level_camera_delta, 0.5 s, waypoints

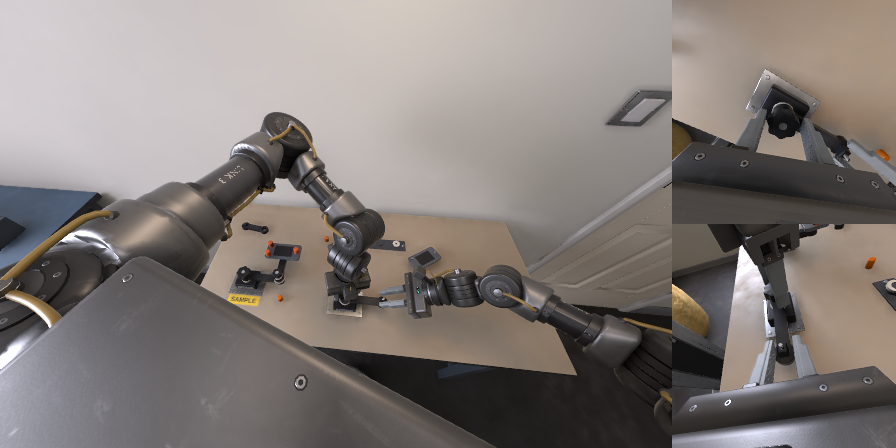R 139 641 233, -81 58 9, 10 -1 99, 25. L 29 638 244, 0 100 0, 98 0 20, 48. Head 25 52. Camera 705, 0 78 62, 100 0 0

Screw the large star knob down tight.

R500500500 L500500499500391500500
